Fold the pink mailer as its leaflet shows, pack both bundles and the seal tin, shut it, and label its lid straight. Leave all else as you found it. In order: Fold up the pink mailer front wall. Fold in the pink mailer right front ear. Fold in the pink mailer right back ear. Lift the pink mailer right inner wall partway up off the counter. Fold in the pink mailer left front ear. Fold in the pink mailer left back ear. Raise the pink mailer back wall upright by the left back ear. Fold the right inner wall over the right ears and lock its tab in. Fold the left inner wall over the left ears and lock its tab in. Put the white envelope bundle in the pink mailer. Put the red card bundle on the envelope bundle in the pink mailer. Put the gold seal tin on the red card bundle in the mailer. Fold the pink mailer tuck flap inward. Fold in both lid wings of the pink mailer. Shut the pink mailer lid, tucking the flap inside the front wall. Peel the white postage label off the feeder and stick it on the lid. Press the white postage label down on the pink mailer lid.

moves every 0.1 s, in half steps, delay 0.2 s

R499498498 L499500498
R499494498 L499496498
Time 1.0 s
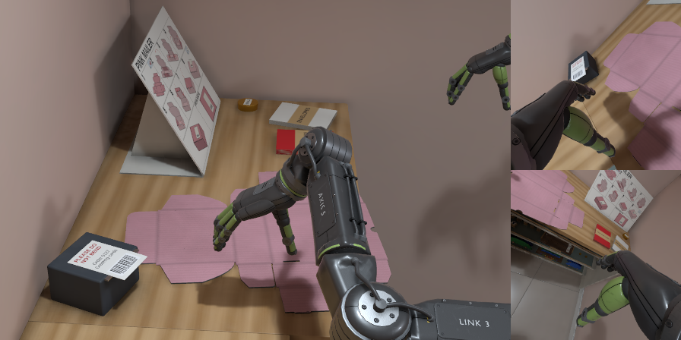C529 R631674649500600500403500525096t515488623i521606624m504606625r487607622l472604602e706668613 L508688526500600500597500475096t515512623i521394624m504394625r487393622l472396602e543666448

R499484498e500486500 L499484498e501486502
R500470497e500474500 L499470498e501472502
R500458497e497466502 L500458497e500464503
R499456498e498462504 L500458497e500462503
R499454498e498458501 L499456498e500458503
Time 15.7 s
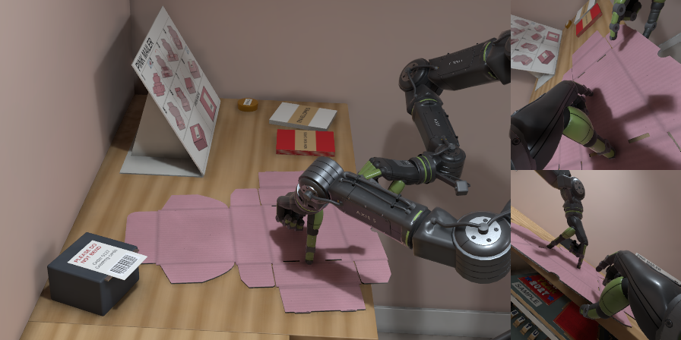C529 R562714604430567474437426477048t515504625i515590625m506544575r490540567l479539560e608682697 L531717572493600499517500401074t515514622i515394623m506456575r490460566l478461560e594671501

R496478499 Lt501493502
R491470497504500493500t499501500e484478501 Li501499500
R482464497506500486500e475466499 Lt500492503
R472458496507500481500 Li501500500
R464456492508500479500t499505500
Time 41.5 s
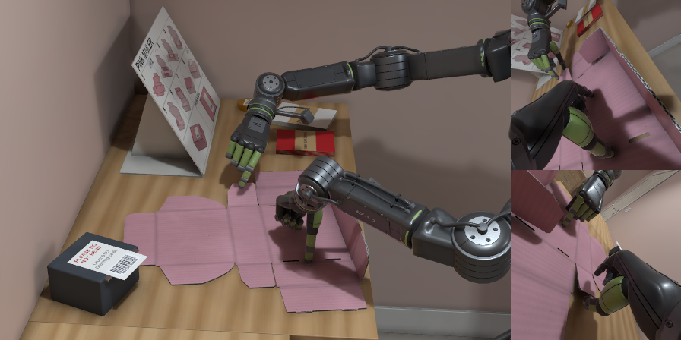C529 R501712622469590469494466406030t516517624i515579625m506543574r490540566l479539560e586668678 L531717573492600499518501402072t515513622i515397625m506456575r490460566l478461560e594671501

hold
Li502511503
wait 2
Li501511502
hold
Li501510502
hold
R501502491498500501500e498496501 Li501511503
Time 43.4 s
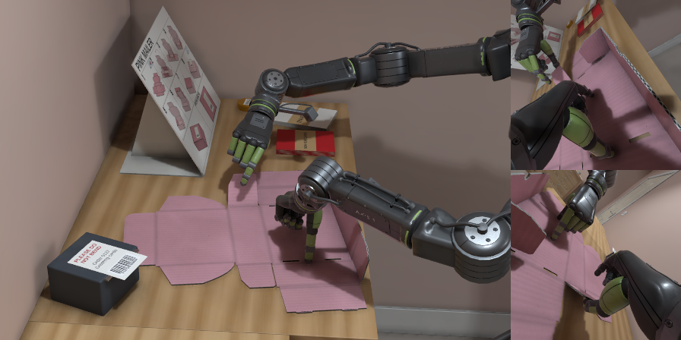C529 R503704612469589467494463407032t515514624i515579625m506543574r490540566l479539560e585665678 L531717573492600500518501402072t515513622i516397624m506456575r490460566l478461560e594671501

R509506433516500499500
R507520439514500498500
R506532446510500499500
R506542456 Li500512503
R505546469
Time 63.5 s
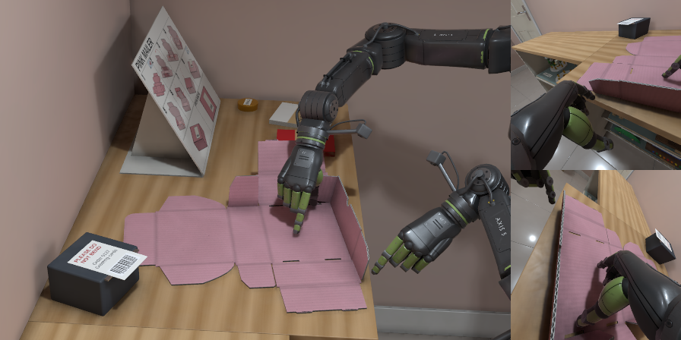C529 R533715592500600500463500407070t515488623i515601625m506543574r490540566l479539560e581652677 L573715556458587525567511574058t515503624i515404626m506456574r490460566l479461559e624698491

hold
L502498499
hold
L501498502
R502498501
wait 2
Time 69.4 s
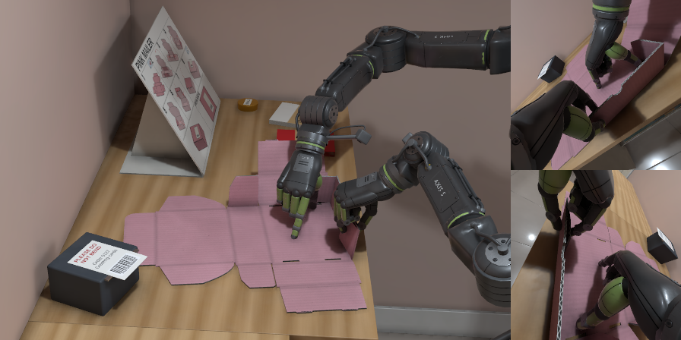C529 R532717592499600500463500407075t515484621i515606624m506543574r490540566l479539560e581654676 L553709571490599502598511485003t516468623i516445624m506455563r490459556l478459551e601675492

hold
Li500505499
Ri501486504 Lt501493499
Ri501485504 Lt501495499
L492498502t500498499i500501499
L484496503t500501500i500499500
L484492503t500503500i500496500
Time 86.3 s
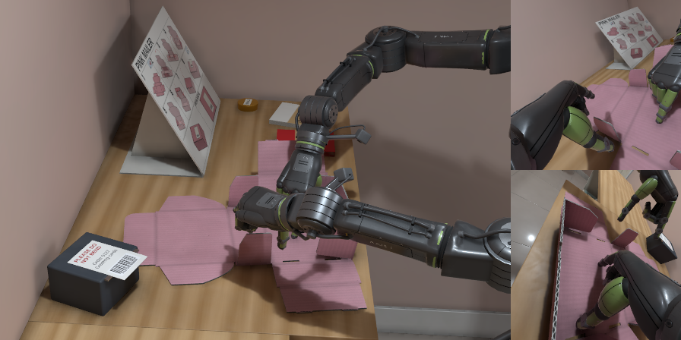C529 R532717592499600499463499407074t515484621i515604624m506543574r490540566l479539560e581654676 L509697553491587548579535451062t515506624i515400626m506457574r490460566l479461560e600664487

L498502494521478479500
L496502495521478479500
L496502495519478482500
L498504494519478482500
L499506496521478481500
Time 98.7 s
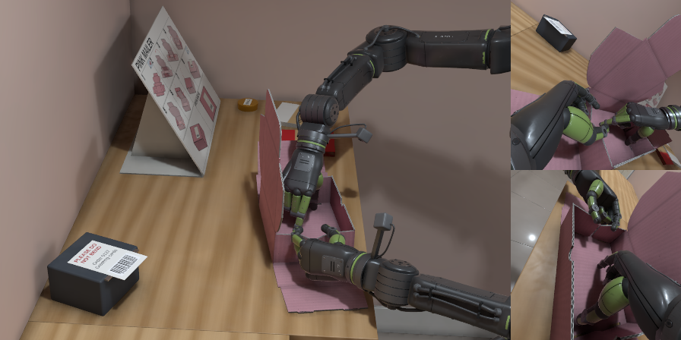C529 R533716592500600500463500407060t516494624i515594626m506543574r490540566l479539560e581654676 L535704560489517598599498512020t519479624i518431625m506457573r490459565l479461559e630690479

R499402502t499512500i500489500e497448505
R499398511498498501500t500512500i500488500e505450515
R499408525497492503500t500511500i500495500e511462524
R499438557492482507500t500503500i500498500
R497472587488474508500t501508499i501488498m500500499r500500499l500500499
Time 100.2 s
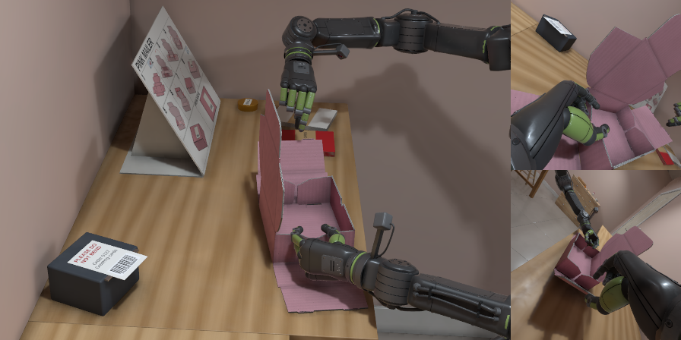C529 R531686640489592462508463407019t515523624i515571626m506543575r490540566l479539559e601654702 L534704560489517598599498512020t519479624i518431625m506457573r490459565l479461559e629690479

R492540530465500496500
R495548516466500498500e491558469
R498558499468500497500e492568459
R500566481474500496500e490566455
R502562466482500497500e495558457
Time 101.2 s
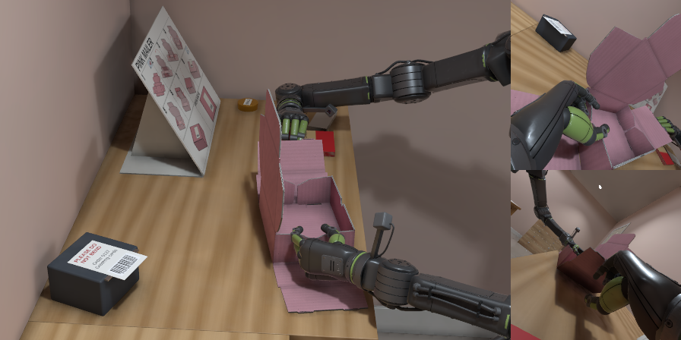C529 R531708642493564423506423436019t515523624i515571626m506543575r490540566l479539559e600680689 L534704560489517598599498512020t519479624i518431625m506457573r490459565l479461559e630690479

hold
hold
R498500499
R495502497
hold
hold
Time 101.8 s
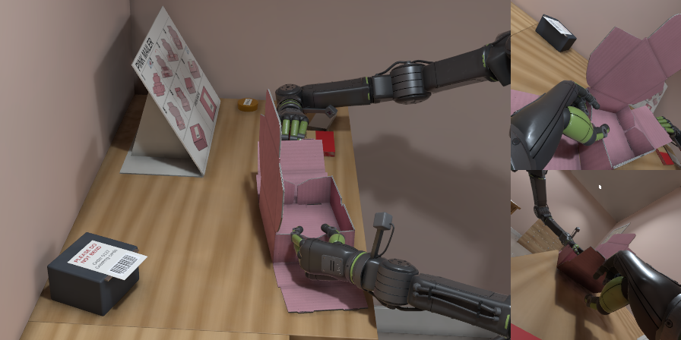C529 R531708642492564423506423436019t515523624i515571626m506543575r490540566l479539559e600680689 L534704560489517598599498512020t519479624i518431625m506457573r490459565l479461559e630690479

hold
R506480456e516518505
R512464415500502500500
R514462410498502499500
R510468424
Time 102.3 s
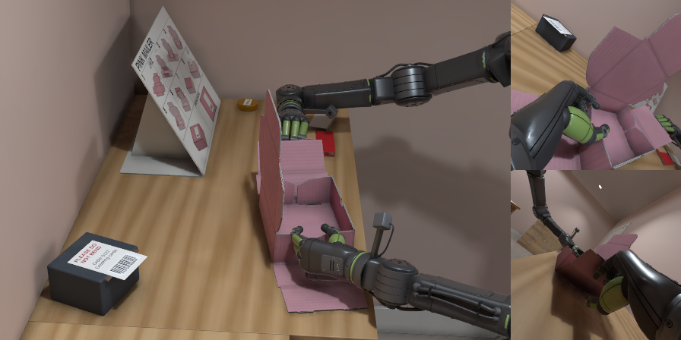C529 R531705636492564423506423436019t515523624i515571626m506543575r490540566l479539559e601682689 L534704560489517598599498512020t519479624i518431625m506457573r490459565l479461559e630690479

R507478433496500499500
R507486441494500500500
R506492452
R503496461500500500500i500503500
R502502466511500501500
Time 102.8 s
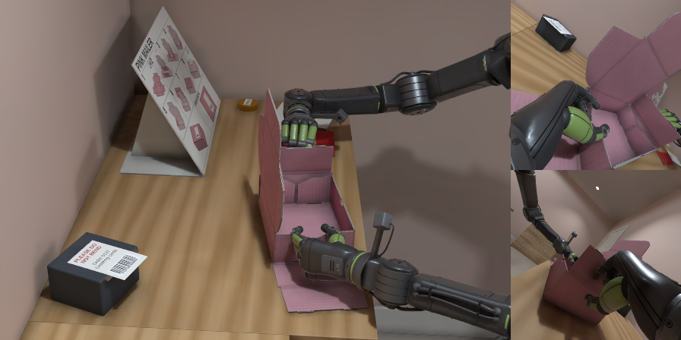C529 R534699617492561421505421439018t515523624i515568625m506543575r490540566l479539559e604687688 L534704560489517598599498512021t519479624i518431625m506457573r490459565l479461559e629690479

R503506468520500502500i499506501
R501508475528500502500i499507501e487472512
R500510481536500502500
R500510485539500503500
R500510485539500503500
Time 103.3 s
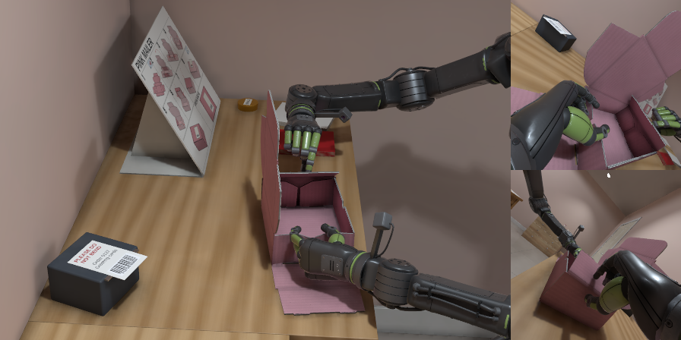C529 R534700610491573432506432427019t515523624i515571625m506543575r490540566l479539559e602684688 L534704560489517598599498512022t519480624i518428625m506457573r490459565l479461559e629690479

R500512485539500503500
R500512487539500503500i500501501
R500514487537500503500i500499501
R501516489537502503500
R501516489539502503500i500497500 L502524499
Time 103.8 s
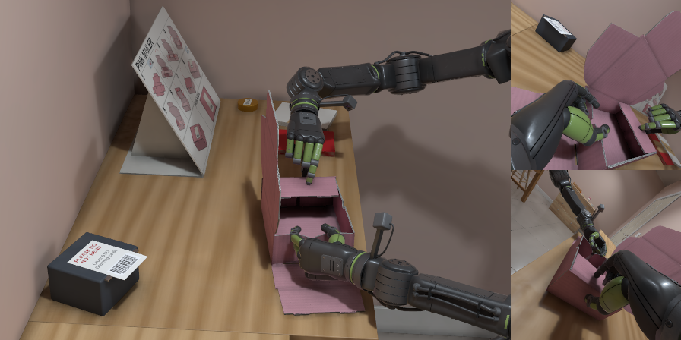C529 R535702608489591461508461408021t515523624i514575626m506543575r490540566l479539559e597675689 L534704560489517598599498512023t519480624i518428625m506457573r490459565l479461559e629690479

R500518492538500501500i500496499
R498520494532500501500i501496499e476472482
R499520496528500502500
R499518498528500502500i501498500
R498520501530500501500i500498500 L502520499
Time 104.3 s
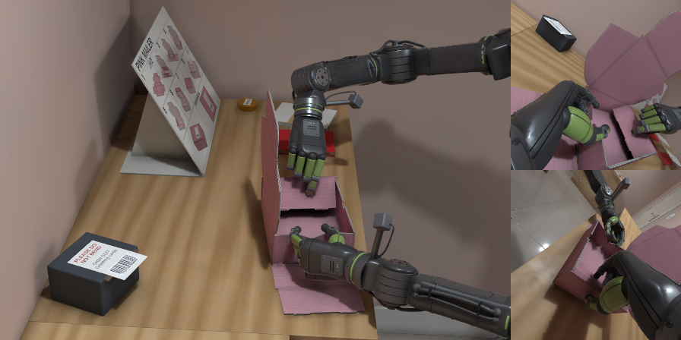C529 R535706606486599491508492401020t515523624i515571625m506543574r490540566l479539559e590667686 L534704560489517598599498512023t519480624i518428625m506457573r490459565l479461559e629691479

R498522501530500501500 L502508499
R498522501530500501500i500497500 L502496499
R498520501526500503500 L502496501
R500516500521500502500 L502498501
R503508503
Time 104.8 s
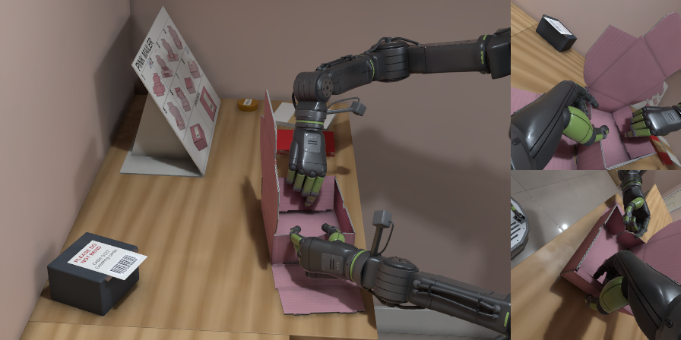C529 R534711607485597517508519402019t515523624i515571625m506543574r490540566l479539559e585663679 L534703560489518598599496512025t516481624i516426625m506457573r490459565l479461559e629688478

R503502503504500501500
hold
hold
Lt500501500i499498500m500500502r500500501l500500501
hold
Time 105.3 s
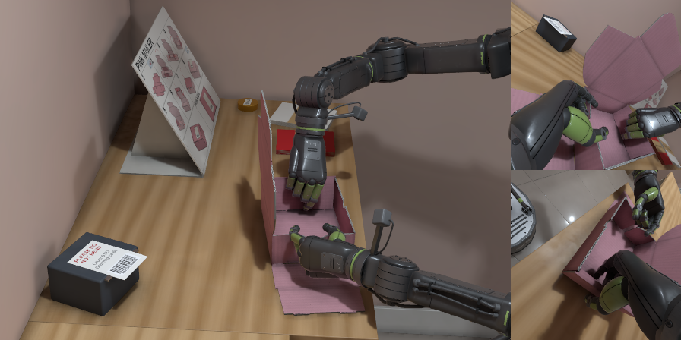C529 R534713607484596525508526404019t515523624i515570625m506543574r490540566l479539559e583661676 L534703560489517598599496512026t515482624i516425625m506457573r490459565l479461559e629688477

Li499498500m500500501
R504500499500502500500t500504500i500499500 Li498498500
R505500494502504501500i500499500
R505500494t500504500i500499500 Li498498500
Rt500503500i500499500
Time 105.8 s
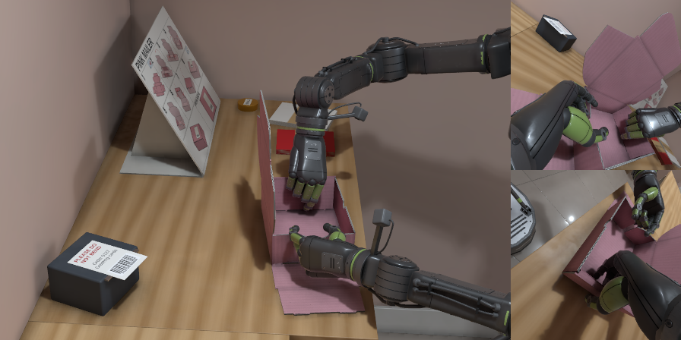C529 R535713607485596525507527404017t515525624i515570625m506543574r490540566l479539559e583662676 L534702560489517598599496512028t515483624i515424625m506457574r490459566l478461559e629688477

Rt501507498i501491498m500500499r500500499 L501498502500500500500
R501498502t502519495i503479494m500500497r500500497l500500498
Rt503528490i504470489l500500497
Rt503527490i504477491m500500497r500500497
Rt502526489i503481492m500500497r500500497l500500497
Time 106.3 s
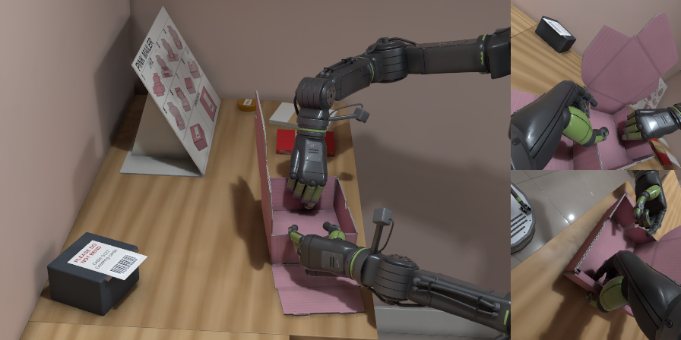C529 R535713607484595526506527404005t516532623i516560623m506543572r490540565l479539558e583661676 L534702560489517598599497512029t515483624i515422625m506457574r490459566l478461559e629688477

Rt502527489i502488496m500500497r500500497 Li500501500
R501496498m500500497l501501498
R501498498500502500500t503527488m500500497r500500497l501501498 Li500502500
R502498499i503487494m500500497r500500497l500501498
R501498504m500500497l500500498
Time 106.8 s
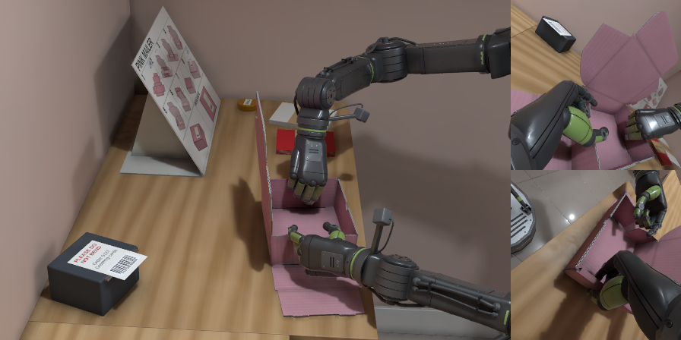C529 R535713606484595527506528404000t516534623i517553622m507543568r490541563l479540555e583661676 L534702560489517598599497512029t515483624i515421626m506457574r490459566l478461559e629688477

R502498506 Li500502499
R502500508m500500497r500500497l500501498
R500500508 Li499502499
R501500510 L502500501i499501500
Rm500501498r500501498l500501499
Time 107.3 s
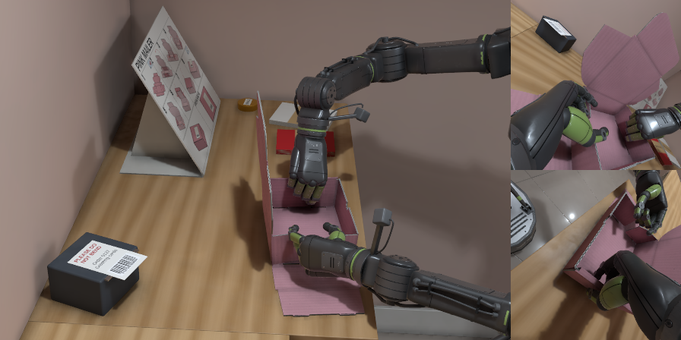C529 R535713607484595527506529404000t517535623i520553622m506544565r490542560l479541552e583661676 L534702560489517598599497512028t515483624i515424625m506457574r490459566l478461559e629688477

Li499500501
R501502504
R501502504496500499500r500500498
R501500504
R501500504496502499500
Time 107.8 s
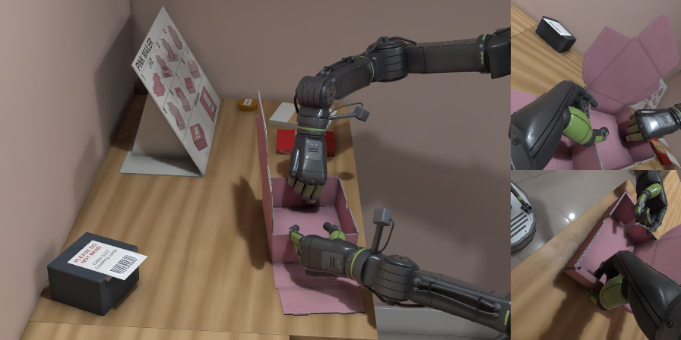C529 R535713608484595527506528404000t518535623i520554622m506546563r490544558l478542551e583661677 L534702560489517598599497512028t515483624i515424626m506457574r490459566l478461559e629688477

hold
R501500504496500501500
Rt503527487
Li500500499
Rt502524490i500488495
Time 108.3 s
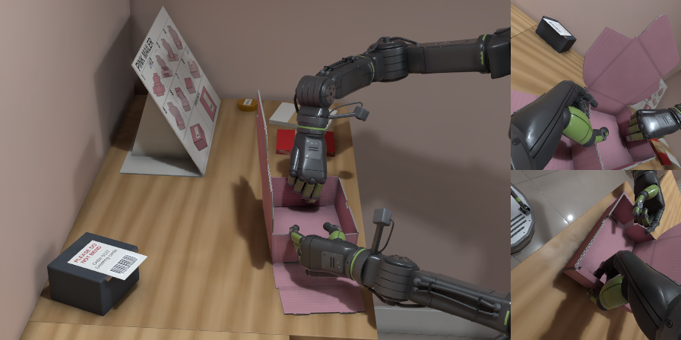C529 R535713608484596525506526404000t518535623i520554622m506547564r490544556l478542550e584662678 L534702560489517598599497512028t515483624i515424626m506457574r490459566l478461559e629688477

R501498504491500499500t501510497i500495498m500499500 Li500499499
R500494506485500498500t500499500i500501500m500500501 Li499499500
R500488508476500497500t500498500i500503500m500499500
R500482508466500498500t500498499m500500499 Li499498501
R500478508462500499500t500501499
R500478508461500497500
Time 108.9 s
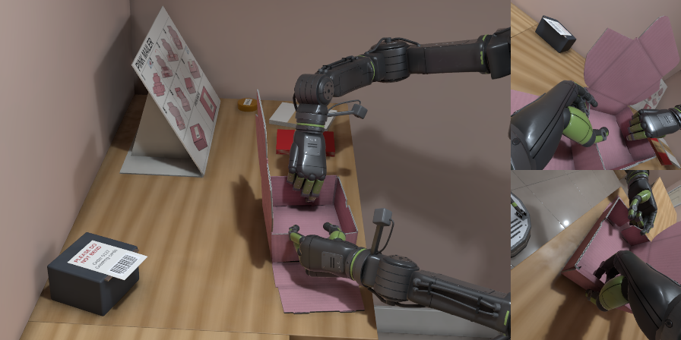C529 R535712609486598516506517402006t518530624i520556623m506547564r490544556l478542550e586663681 L534702560489517598599497512028t515483624i515424625m506457574r490459566l478461559e629688477

R502482506463500497500t499507499i499503501m500497504r500498505l500498504 Li499500500
R500488506466502498500t498512498i496506501m500496509r500497509l501497509
R501492504477502501500t499520496i497499500m500496506r500498506l501498506
Rt501526494i499490497m500498499r499500500l500500501
Rt502526493i501485495m500500497r500500497l501500497
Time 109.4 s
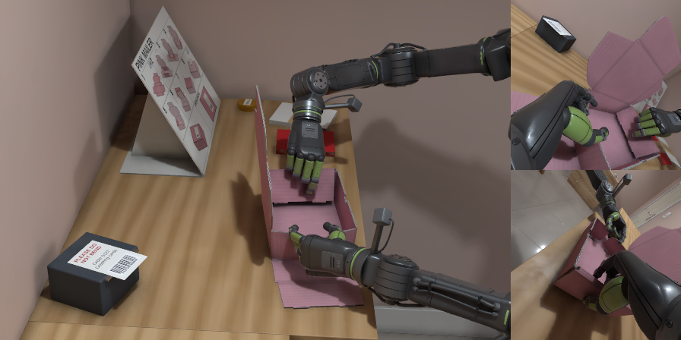C529 R534708609487598483505483402020t516519625i518562624m506546569r490542561l479540555e593670688 L534702560489517598599497512029t515483624i515422626m506457574r490459566l478461559e629688477

Rt501524494i501489496r500500497l501501498 Li500501499
R500496500498500499500t501521495i501496498m500500497r500500497l501501498
R502496499i501499500m500500497l500500498
R504502493496500499500r500501497l500500498 Li499500500
R504508486494500500500i500497499m500500497l500500498
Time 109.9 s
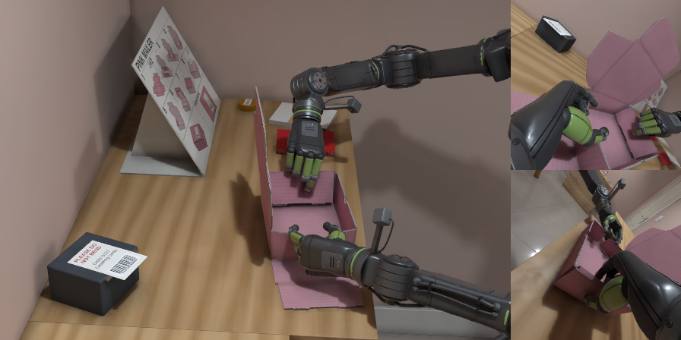C529 R534708609487597480505480402014t516523625i517557622m506547571r490541560l479540555e594671689 L534702560489517598599497512028t515483624i515423625m506457574r490459566l478461559e629688477

R502512493r500501498 Li499500501
R502512501498500501500m500500497l500501499
R501516504502500499500r499501498
R501522504t500519495m500499498l500501499
R503526503502500499500
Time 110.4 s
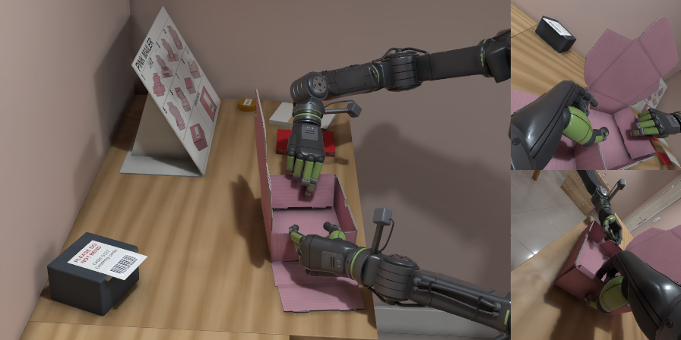C529 R535710608487597478505478403014t516524625i517558623m506549570r490542557l479540552e594672688 L534702560489517598599497512029t515483624i515423626m506457574r490459566l478461559e629687477

R502530501504500499500t500518496
R502532501504500499500m500498500 Li499502499
R502532501503500497500t501517496
R502532501503498497500
R502532501503498497500
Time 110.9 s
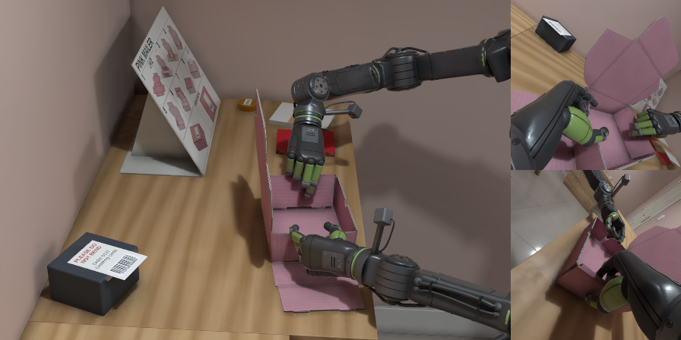C529 R534711608486597482505482402013t515525624i517556622m506552568r489543556l478541551e594672688 L535702560489517598599497512029t515483624i515422626m506457574r490459566l478461559e629688477

R502532501503500497500 Li500502500
R503534503
hold
R503532503
hold
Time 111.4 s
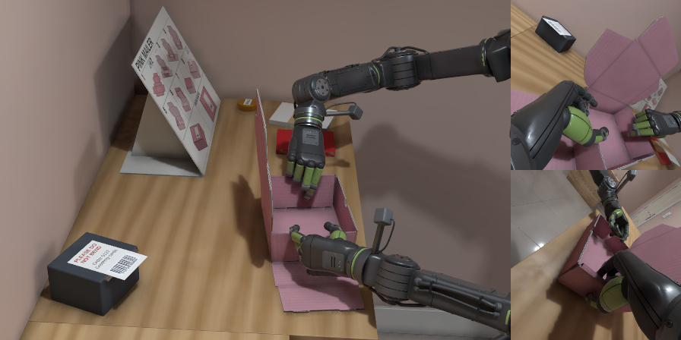C529 R534712608485598486506486401013t515526624i517556622m506551568r489543555l478541551e593671687 L535702560489517598599497512028t515483624i515423625m506457574r490459566l478461559e629688477

hold
hold
R501514502t501509499m500499500
R498498499t499500500i500500501m500500501
R498494499499500496500t500498500i500502500
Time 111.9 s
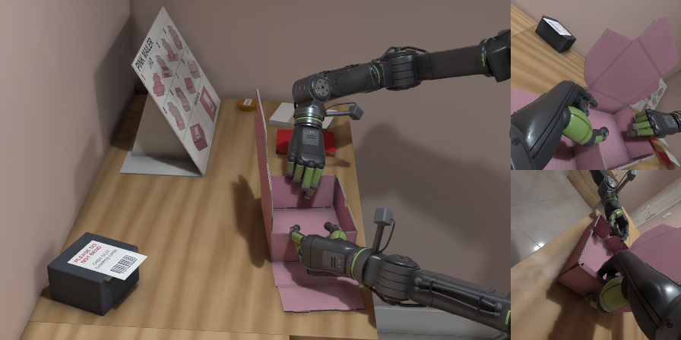C529 R534712608485598486506487401012t515526624i517556622m506551568r489543555l478541551e593671687 L535702560489517598599497512028t515483624i515424625m506457574r490459566l478461559e629688477

R499490498t500497500i500503500
R506480498506500500500m500500499 Li499499500
R510474497515500502500i500502500m500499500
R506488494525500501500i500501500l500500501
R504506493532500501500t501501499 Lt499500501i499499501
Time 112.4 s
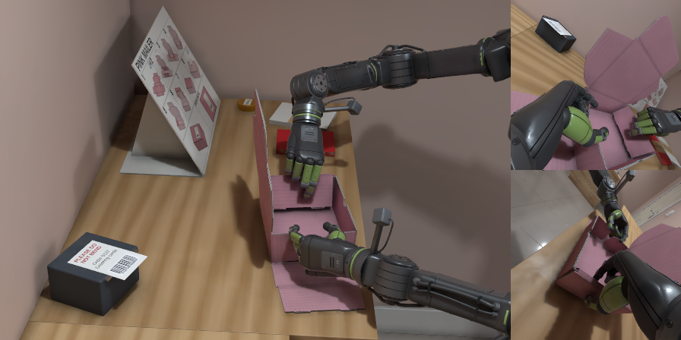C529 R534708607486599490506490401020t515521625i517561623m506551568r489543555l478541551e591670686 L534702560489518598599497512028t515483624i515425625m506457574r490459566l478461559e629687477

R502516493534500502500
R503518495532500503500t501502499 Li499499500
R501518498526500503500i500499500
R502516499520500502500t501503500
R502510499513500500500t500503500
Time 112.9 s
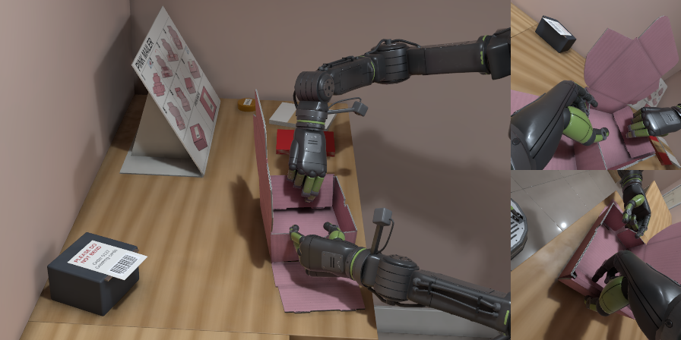C529 R535711607485597518506519402021t515520624i517562623m506551569r489543556l478541551e585664679 L534702560489517598599497512029t515484625i515423626m506457574r490459566l478461559e629687477

R500504500506500500500t500503500 Lt499499499
hold
hold
hold
R501500504t500506499i499503501m500493505r501497510l501498508
R502500506t501517496i501492498m500494504r501498508l501498506
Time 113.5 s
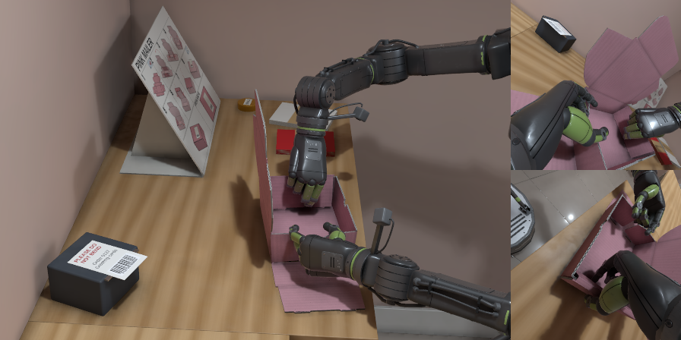C529 R534713607485595526505527404019t515522624i517561623m506551569r489543556l478541551e583663676 L534702560489518598599497512028t515483624i515423626m506457574r490459566l478461559e629687477

R502500506t502527492i503481493m500496501r500499504l501499502 Lt500501500
R502500506t503527491i504477490m500500497r500500497
R502500506t502523492i503481491m500500497r500500497 Li499500499
R500500508t502522492i502485493m500500497r500500497l501501498
R500498508500500500500t502523492i503485494m500500497l501501498
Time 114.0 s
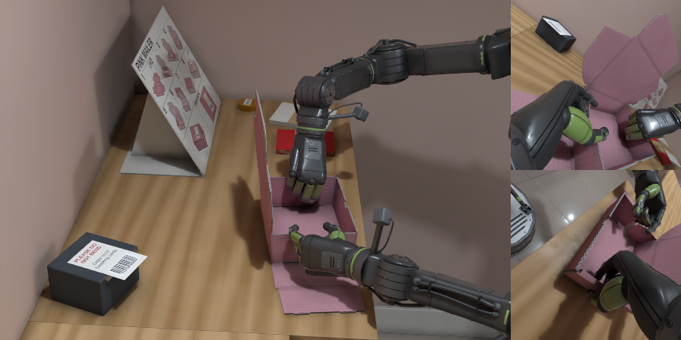C529 R534713608485595526506527404001t516533622i518552621m506545571r490541562l478540556e584663677 L534702560489518598599497512028t515483624i515423626m506457574r490459566l478461559e629687477

R500500508t502524491i503484493m500500497r500500497l501501498 Li499499500
R500500508t503525491i504482492m500500497r500501497l500500498
Rt503526490i504481491m500500497l500500498
R499502504496500501500
R499502504494500500500i504480490m500500497r500501498l500501499 Lt499500500
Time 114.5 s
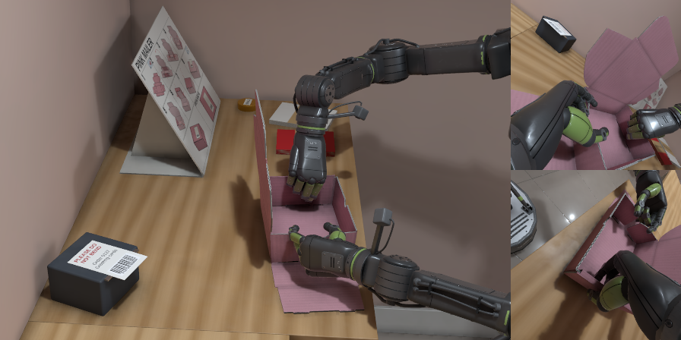C529 R535713609485595527506528404000t515534623i517552622m506545567r490542559l479541553e584663677 L534702560489517598599497512029t515483624i515423625m506457574r490459566l478461559e629687477

hold
hold
R501502504
Li499500501
R501502504498502501500t502519493i503485493
R500498506492500500500t501507498i501495498m500500499
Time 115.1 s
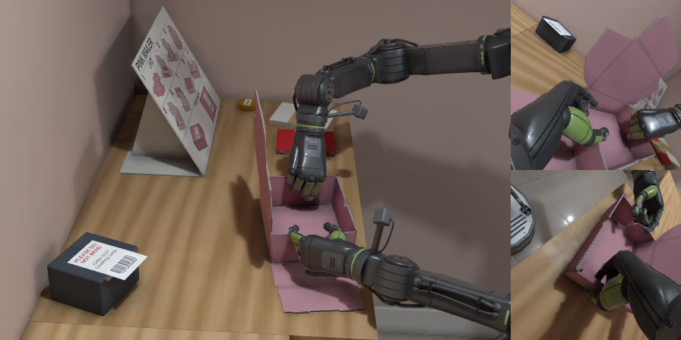C529 R534713609485596524506525403000t515534623i517552622m506546564r490544557l478542551e584663678 L534702560489517598599497512029t515483624i515423625m506457574r490459566l478461559e629687477

R500494508485500498500t500499500i500501500m500500501
R500488508474500497500t500497500i500503500m500499500e517506528
R500482508466500498500t500498499i499504500m500499500
R501478510462500499500i500502500 Li500501499
R500478508462500499500
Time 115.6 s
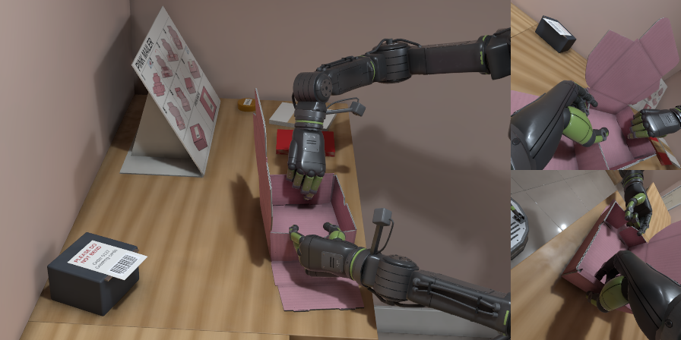C529 R534712610486598511506512401008t515527624i517555623m506546565r490544557l478542551e587664682 L534702560489517598599497512029t515484624i515423626m506457574r490459566l478461559e629687477

R500482506464500498500t501508499m500499498
R500488506468500497500t501507500i499507502m500497509r500496509l501498508 Lt501500500i499499500
R502494506480502498500t501514498i499503501m500497508r500496508
R501496502492502500500t501519497i500496499m500498504r500498504l500499504
Rt501518496i501487496m500500497r500500497l500500498
